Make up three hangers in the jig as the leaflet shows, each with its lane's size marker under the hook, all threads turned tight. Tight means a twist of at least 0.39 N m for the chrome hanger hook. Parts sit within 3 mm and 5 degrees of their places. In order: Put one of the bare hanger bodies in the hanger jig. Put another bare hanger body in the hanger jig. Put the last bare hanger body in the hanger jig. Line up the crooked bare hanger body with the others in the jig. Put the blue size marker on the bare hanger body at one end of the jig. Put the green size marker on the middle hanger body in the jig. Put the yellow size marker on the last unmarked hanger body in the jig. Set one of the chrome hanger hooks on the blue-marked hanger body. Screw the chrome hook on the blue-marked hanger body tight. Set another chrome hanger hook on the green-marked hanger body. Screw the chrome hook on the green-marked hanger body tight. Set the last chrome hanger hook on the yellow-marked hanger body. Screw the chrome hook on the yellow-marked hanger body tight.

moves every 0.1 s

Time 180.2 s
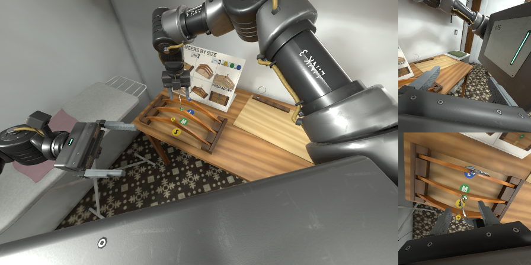C557 R477613370500600500599500516061e526521337 L457576288599512503502506400110e349585236

R500500500500443500500e500498499
R500499500500444500500e501502501
R501500500500444500500e501501501
R500500500500444500500e501500500
R500500500500444500500e500500500
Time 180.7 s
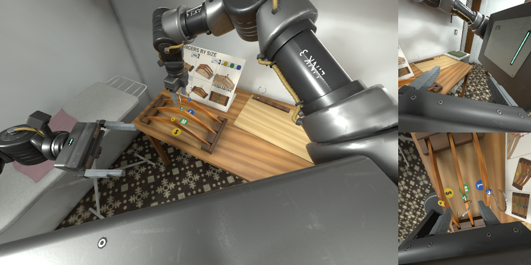C557 R477613370500600500536500593061e526520337 L457576288599512503502506400110e349585236

R500500500500443500500e500500500
R500499500500443500500e500499500
R500500500500444500500e500500500
R500500500500444500500e500501500
R501500500500446500460
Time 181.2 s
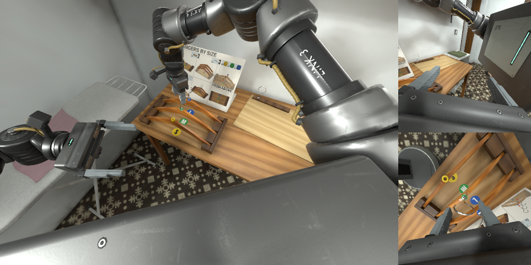C557 R477613371500600500437500578061e526520337 L457576288599512503502506400110e349585236

R500499500499455500460
R500499499500466500460
R500500499500481500460
R500500500500494500460
R501500501500500500471
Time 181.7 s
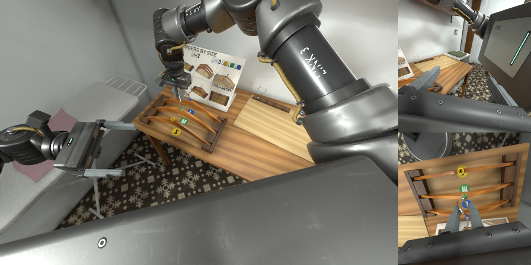C557 R477612371500600500407500536015e525517335 L457575288599512503502506400110e349585237

hold
hold
R500500499500503500500
R500500499500519500500
R500500500500536500500
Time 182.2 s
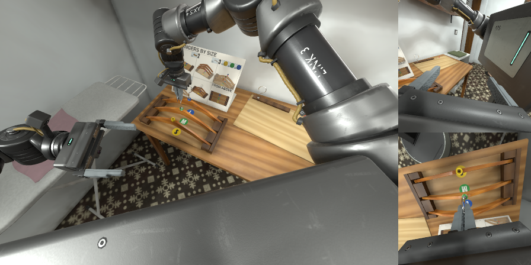C557 R477612370500600500412500547003e526518336 L457576288599512503502506400110e349585237

R500500500500545500500
R500500500500548500500
R500500500500548500500
R500500500500548500500
R500500500500545500500
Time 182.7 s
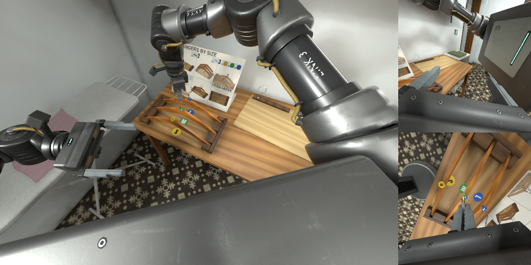C557 R477612370500600500478500598003e527523338 L457576288599512503502506400110e349585236

R500500500500542500500
R501500500500536500500
R501500500500531500500e502504502
R500500500500527500500
R500500500500524500500
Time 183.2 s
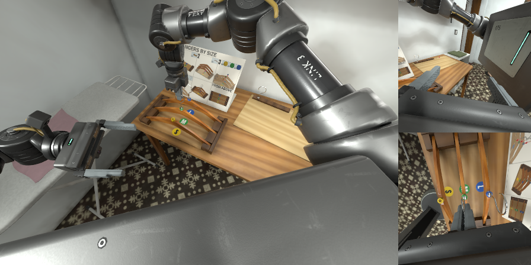C557 R477613370500600500541500591003e528527340 L457576288599512503502506400110e349585236

R500500500500520500500e501500500
R500500500500518500500
R500500500500516500500e502499500
R500500500500514500500
R500500500500509500500
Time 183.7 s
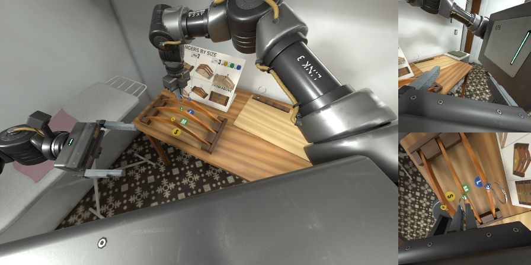C557 R477613371500600500565500576006e528527340 L457576288599512503502506400110e349585236

hold
hold
R500500500500502500529
hold
hold
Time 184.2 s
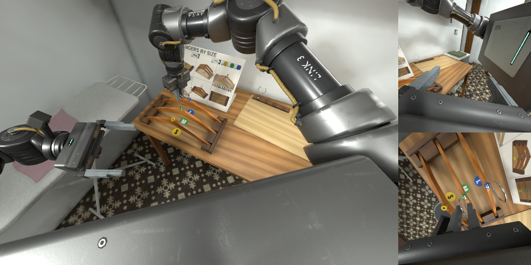C557 R477613370500600500567500574021e528527340 L457576288599512503502506400110e349585236

hold
hold
R500500500
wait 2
R500490500
R500479500e501481494
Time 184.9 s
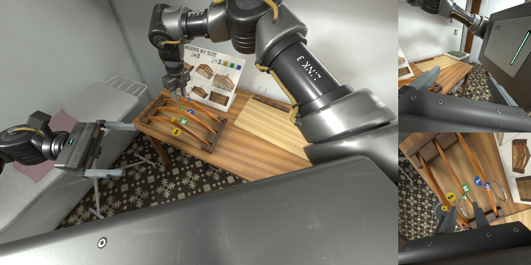C557 R477611370500600500568500573036e528527339 L457576288599512503502506400110e349585236

R501470500e501473491
R503469500
R507478502498500501500
R513491505496500501500
R522506510493500502500
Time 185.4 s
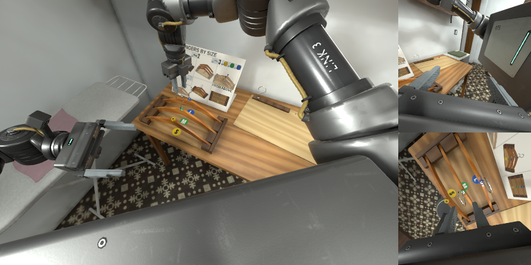C557 R480599372499600498568502573036e530517338 L457576288599512503502506400110e349585237

R530516513491500503500
R538522515490500504500
R544524516490500504500
R546525515491500505500
R546524515492501505500
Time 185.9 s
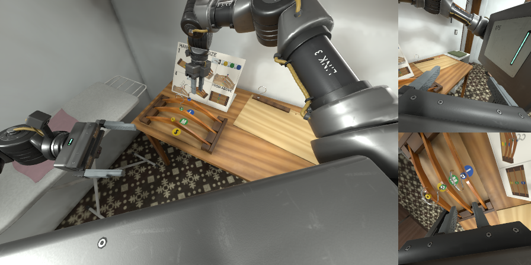C557 R499610379492598480567520571036e544526344 L457576288599512503502506400110e349585236

R547523515493502505500
R547521514495502506500
R549520513497502506500
R549519512499503506500
R551517511502505507500
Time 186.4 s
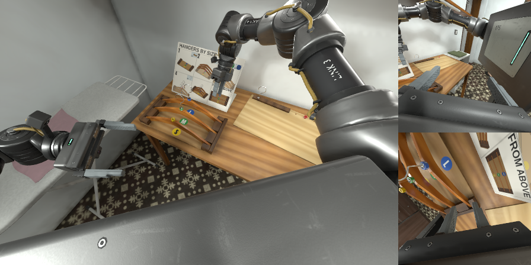C557 R525622387481594473567533566036e562535348 L457576288599512503502506400110e349585236

R550515509505506507500
R552512507509507507500
R551509505513508508500
R552507506515508508500
R551506508516507507500
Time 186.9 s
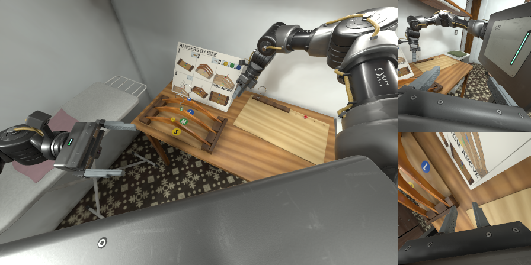C557 R552628391466594493571531563036e599540341 L457576288599512503502506400110e348585236

R552507512517506507500
R550507515518505507500
R552507519518504506500
R552507521518503505500
R552507523519502504500
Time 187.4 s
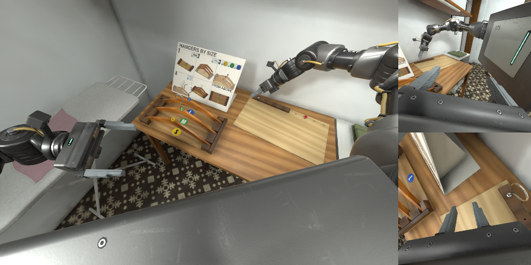C557 R579632400456586525573518565036e626547325 L457576288599512503502506400110e349585236

R549507524519502504500
R546507525518501503500
R543506524517500502500
R531504518513499502500
R520503513508500501500
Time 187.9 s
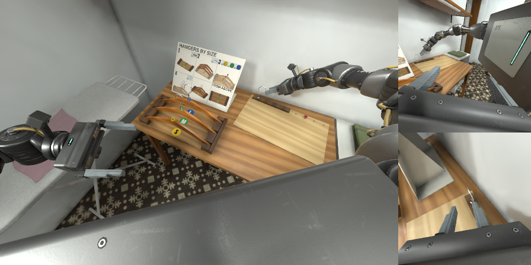C557 R603635412452572550573502568036e633556318 L457576288599512503502506400110e348585236

R509501507504500500500
R502500502502500500500
hold
hold
R496506504
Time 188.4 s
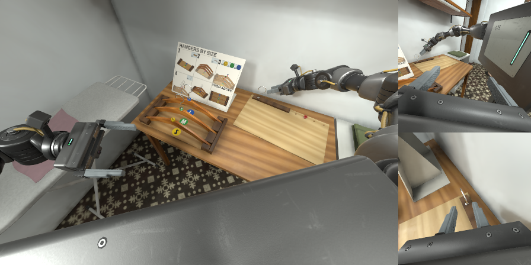C557 R605635414451570553573500568036e633558318 L457576288599512503502506400110e349585237

R493514508
R489520512
R487524514
R487524514
R489522513
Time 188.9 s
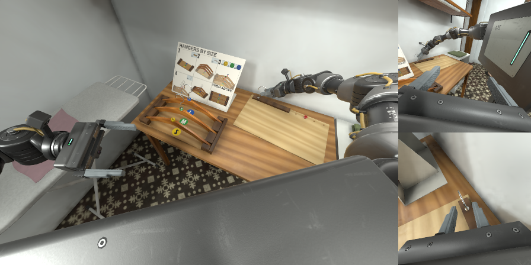C557 R599646420451570552573500568036e624566325 L457576288599512503502506400110e349585236

R491518510
R493513507
R496506503
hold
hold
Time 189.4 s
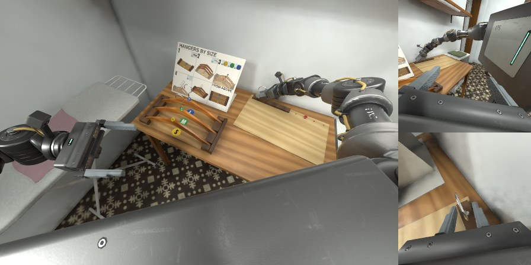C557 R596652423451570552573500568036e618572329 L457576288599512503502506400110e349585236

R501500500500500500464
hold
hold
hold
hold
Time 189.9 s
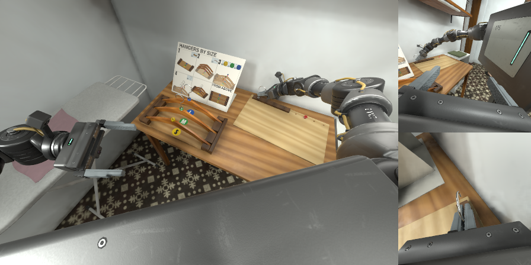C557 R597652423451570552573500568003e617572329 L457576288599512503502506400110e349585236

hold
hold
hold
R500490500
R499480499
R495477496
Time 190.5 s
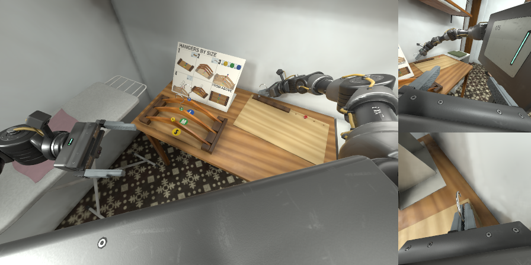C557 R596647423452570553573500568003e619568328 L457576288599512503502506400110e349585236

R490480493500499500500
R481485487
R472489482500498501500
R463491476500497501500e514487488
R457490472500497501500e512486490
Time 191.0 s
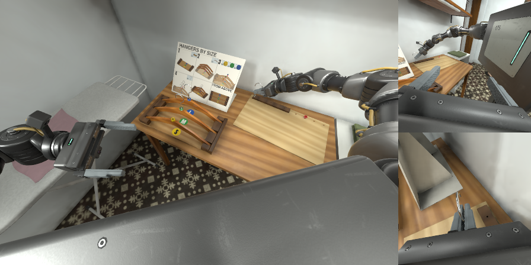C557 R582640414450569551571500570003e627560323 L457576288599512503502506400110e349585236

R454490469500497501500
R454490470500497501500
R454490470500496500500
R454489470500496500500
R454489470500496500500
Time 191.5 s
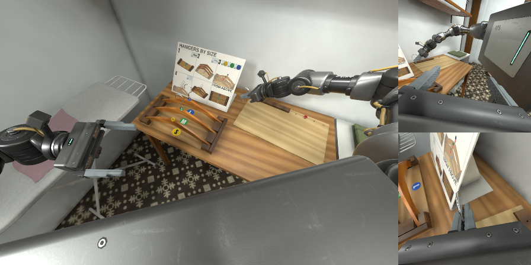C557 R558634397447569549567500574003e631556320 L457576288599512503502506400110e349585236

R453490470500496500500
R453490470500496500500e490495510
R453489471500495500500
R453489471499495500500
R454490472499495500500
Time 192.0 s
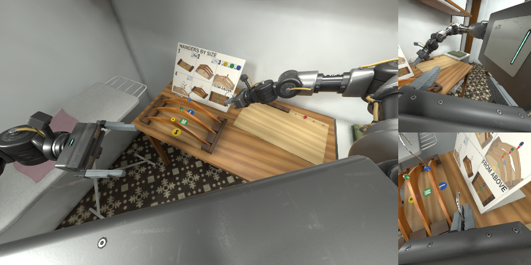C557 R533629382443569544561500579003e626555325 L457576288599512503502506400110e349585236

R453489472499496500500
R453490472500496500500e475493521
R452489472500495500500
R453489473500496500500
R453489473499496500500
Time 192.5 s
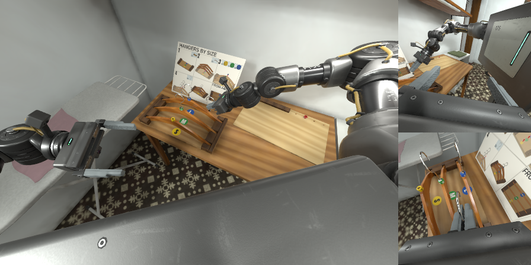C557 R508623366440570540555500583003e612552336 L457575288599512503502506400110e349585237

R452490472499496500500
R453490473500496499500
R453490473500496499500e449487520
R455490475500496500500e450485516
R458491477500497500500
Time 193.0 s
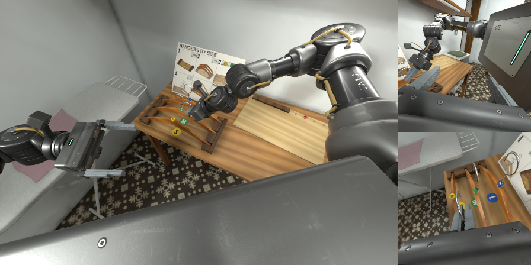C557 R484618352438570535549500587003e587547346 L457576288599512503502506400110e349585236

R469493482500498500500
R480495488
R491497494500499500500
hold
hold
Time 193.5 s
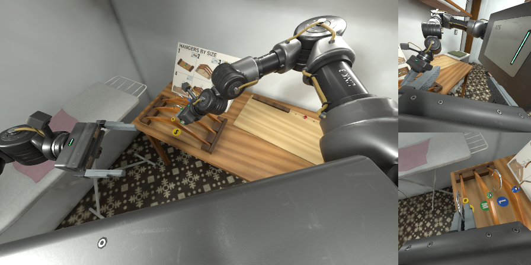C557 R476616348437570534547500588003e575544348 L457576288599512503502506400110e349585236

hold
R492501505
R483502509
R478503512
R479503512
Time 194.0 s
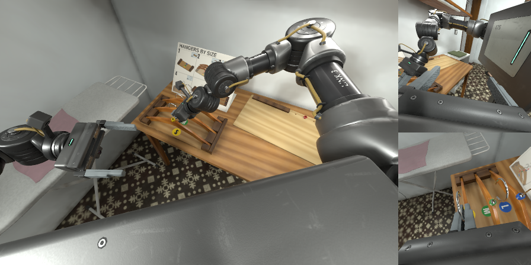C557 R469617352437570534547500588003e570545349 L457576288599512503502506400110e349585236

R485504509
R491505505
R497505502
R499505501
R500505500
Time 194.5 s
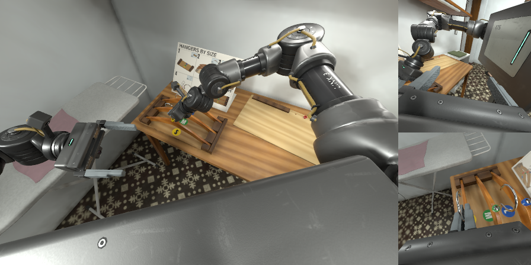C557 R465620354437570534547500588003e566548349 L457576288599512503502506400110e349585236

R500506500
R500506500
R500505500
hold
R500504500
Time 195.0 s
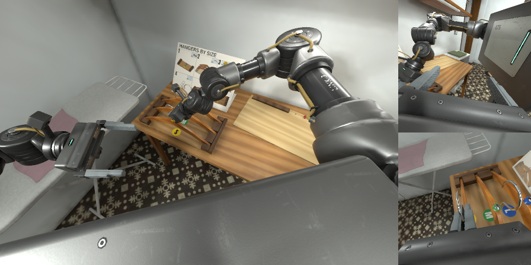C557 R465622354437570534547500588003e566550350 L457576288599512503502506400110e349585237

hold
hold
R500500500500500500500
hold
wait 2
R500500500500500500511
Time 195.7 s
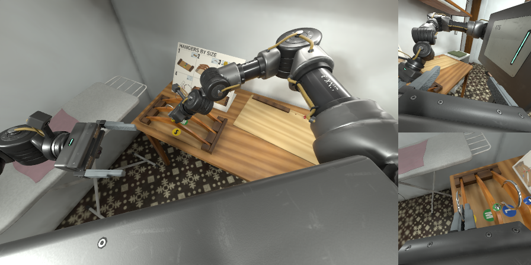C557 R466622354437570534547500588003e566550349 L457576288599512503502506400110e349585236

hold
hold
hold
hold
R499499500499500497500
R499498500497500494500
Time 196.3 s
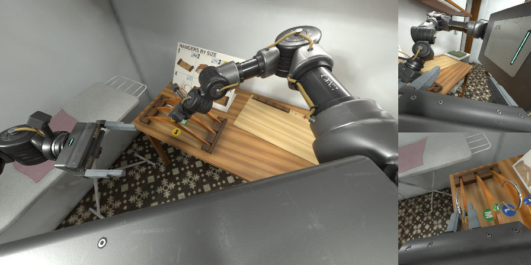C557 R465622354439572533547500588014e565550349 L457576288599512503502506400110e348585236

R500496500494500490500
R501495499492500487500
R502493499491500484500
R502491499491500483500
R502490499491500483500
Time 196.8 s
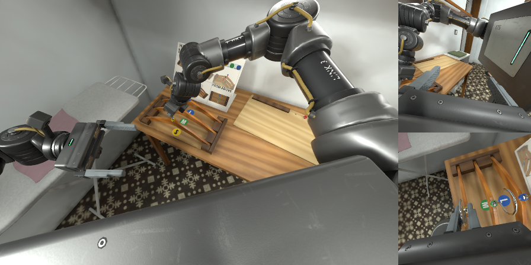C557 R466618354460589521547500588014e553536348 L457576288599512503502506400110e349585236

R502491499491500483500
R502491499491500482500
R502491499491500482500
R502491498491500484500
R502491498492500485500
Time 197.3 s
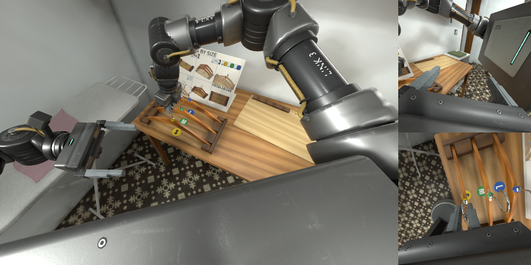C557 R467614353489599505547501588014e535527342 L457576288599512503502506400110e349585236

R502493499494500488500
R501495499496500492500
R501497500498500495500
hold
hold
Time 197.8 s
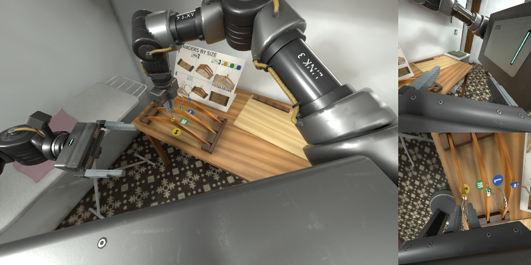C557 R468612353500600500547500588014e525525337 L457576288599512503502506400110e349585236

R501500500500500500486
hold
hold
hold
R500500500500501501500
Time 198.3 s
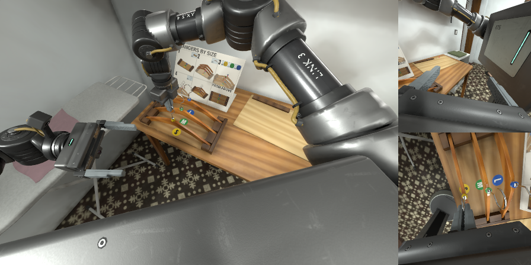C557 R468612353500600500547500588003e525525337 L457576288599512503502506400110e349585236

R500500500500513501500e501495499
R500500500500528500500
R500500500500540500500e499498499
R500500500500547500500
R500500500500551500500e499500500
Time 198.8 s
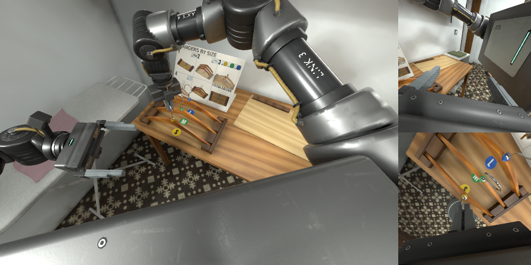C557 R468612353500600500590500543003e525524338 L457576288599512503502506400110e349585236

R500500500500553500500e499500500
R500500500500553500500e499499499
R500500500500553500500e500501500
R500500500500552500500e499501500
R500500500500552500500e499498499
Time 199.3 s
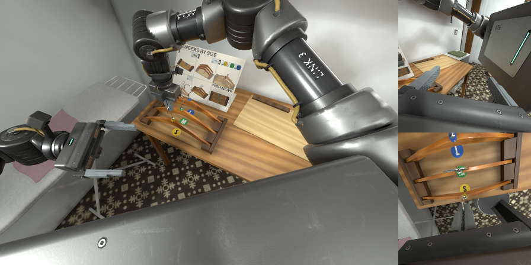C557 R468612353500600500587500450003e525524337 L457576288599512503502506400110e349585236

R500500500500553500500e499498499
R500500500500552500500e500500500
R500500500500552500500e500503501
R500500500500552500500e500501500
R500500500500552500500e500500500
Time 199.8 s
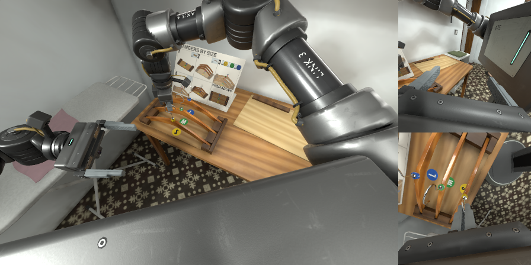C557 R468612353500600500509500400003e525524337 L457576288599512503502506400110e349585236

R500500500500553500500e500500500
R500500500500553500500e500500500
R500500500500551500500e502502501
R500500500500552500500e502505502
R501500500500551500500e501502501
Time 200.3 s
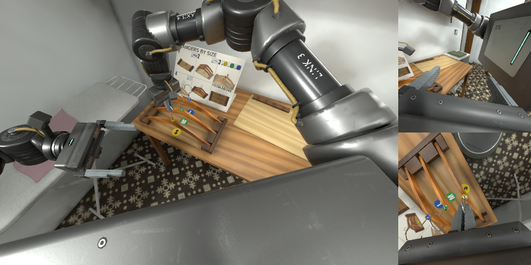C557 R468612353500600500424500436003e525525338 L457576288599512503502506400110e349585236

R500500500500535500500
R500500500500515500500
hold
hold
R500500500500499500540
R500500500500497500540
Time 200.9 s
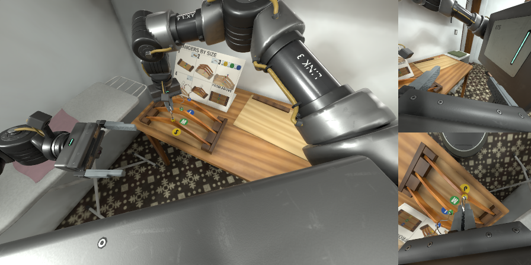C557 R468612353500600500411500454003e525525338 L457576288599512503502506400110e349585236

R500500500500493500540
R500500500500486500540e500494498
R500500500500469501536
R501500500500453500500
R501500500500446500500e497486494
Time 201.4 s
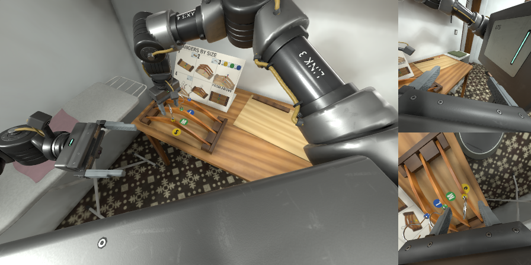C557 R468612353500600500440500420062e524523337 L457576288599512503502506400110e349585236

R500499500500445500500
R500499499500444500500
R500500499500444500500
R500500500500444500500
R500500500500445500500
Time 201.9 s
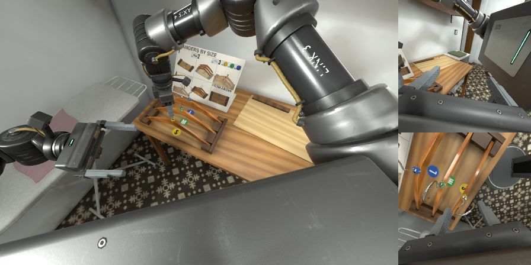C557 R468612353500600500538500407062e522516333 L457576288599512503502506400110e349585236

R500499500500444500500e499497498
R500499500500445500500e502502501
R501500501500445500500e501501501
R501500501500445500500e500500500
R500500500500445500500e500500500
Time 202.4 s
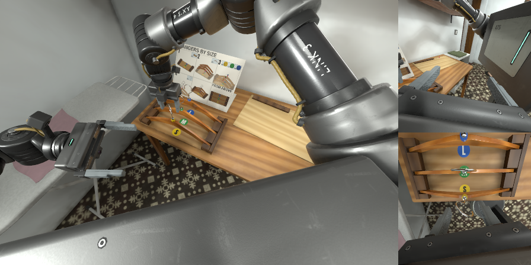C557 R468612353500600500599500485062e522515332 L457576288599512503502506400110e349585236

R500500499500445500500e500499499
R500500499500445500500e500498499
R500500500500444500500e500500500
R500500500500444500500e501501501
R500500500500444500500
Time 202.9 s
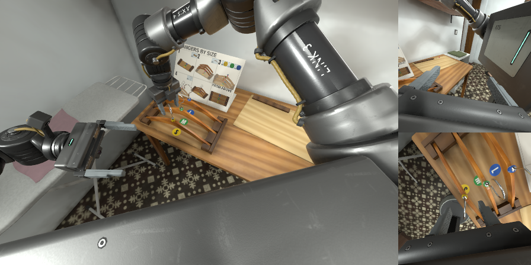C557 R468612353500600500564500577062e522515332 L457576288599512503502506400110e349585236

R500500500500444500500e500500500
R501500500500444500500e502502502
R501500500500444500500e502501501
R500500500500445500500e500500500
R500500500500445500500e500501501
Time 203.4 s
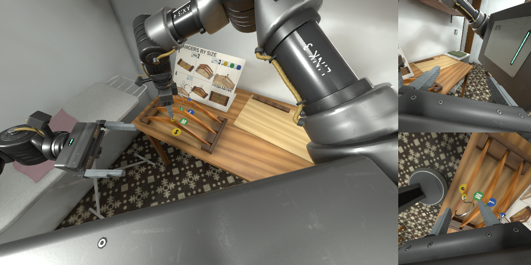C557 R468612353500600500467500594062e522514332 L457576288599512503502506400110e349585236

R500499500500444500500e500501501
R500500500500443500500
R500500500500446500460e497493495
R501500499500455499460
R501499500500468500460
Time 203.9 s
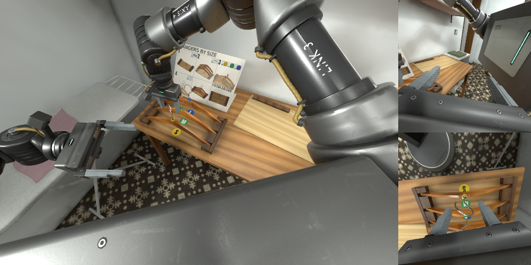C557 R468612353500600500403500526062e521512331 L457576288599512503502506400110e349585236

R500499500500482500500
R500500500500494500460
R500500500500499500467
hold
hold
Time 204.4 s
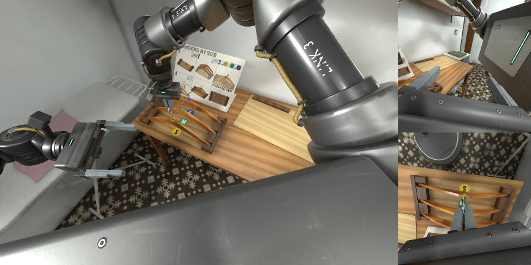C557 R468612353500600500400500510003e520511330 L457576288599512503502506400110e349585236

R500500500500504500500
R500500500500519500500
R500500500500536500500
R500500500500548500500
R500500500500555500500
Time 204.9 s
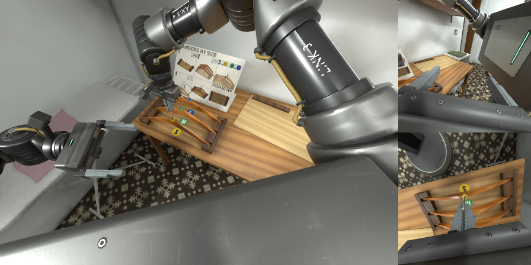C557 R468612353500600500415500553003e521514332 L457576288599512503502506400110e349585236

R500500500500556501500
R500500500500557501500
R500500500500557500500
R500500500500556500500
R500500500500556500500
